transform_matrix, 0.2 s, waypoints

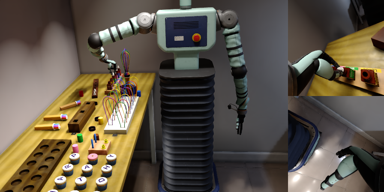R 55 -335 555, -67 24 -70, 64 -27 -72, 81, tips 13 -10 103, 18 89 104, 3 90 105. L 236 510 920, -3 -1 -100, -69 73 1, 2, tips 13 -29 104, 14 -48 105, 5 -38 53. Base. Camera -1852 30 1588, 92 12 -37, 10 -99 -6
right matrix: 0.366 0.643 -0.673 0.055 0.930 -0.274 0.244 -0.335 -0.028 -0.715 -0.698 0.555; gripper: 0.081; thumb: 0.013 -0.010 0.103; index: 0.018 0.089 0.104; middle: 0.003 0.090 0.105
left matrix: -0.726 -0.687 -0.026 0.236 -0.687 0.726 -0.011 0.510 0.027 0.010 -1.000 0.920; gripper: 0.002; thumb: 0.013 -0.029 0.104; index: 0.014 -0.048 0.105; middle: 0.005 -0.038 0.053
base: 0.000 0.000 0.000

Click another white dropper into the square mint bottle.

left matrix: -0.726 -0.687 0.011 0.235 -0.687 0.726 -0.016 0.511 0.003 -0.019 -1.000 0.916; gripper: 0.000; thumb: 0.015 -0.040 0.100; index: 0.015 -0.037 0.101
